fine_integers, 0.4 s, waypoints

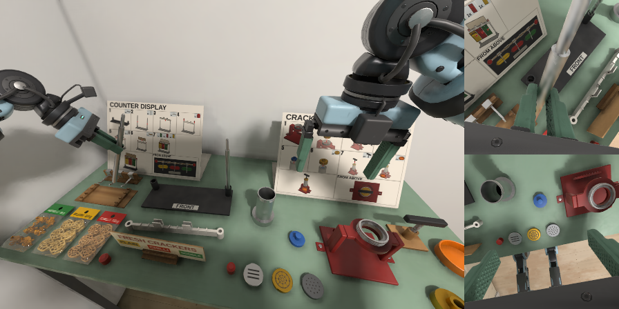R 471 -131 294, 0 0 -100, 0 -100 0, 110. L 555 412 224, 32 -47 -82, -84 -55 -1, 13. Base. Camera 212 15 492, 80 13 -59, 17 -99 0
47130,-13136,29441,-31415,0,0,11000,55536,41165,22354,24244,-13200,7638,1284,0,0,0

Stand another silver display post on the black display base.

47122,-13136,29444,-31415,-1,-1,11000,59519,38076,19774,21081,-11399,11840,0,1,20,0
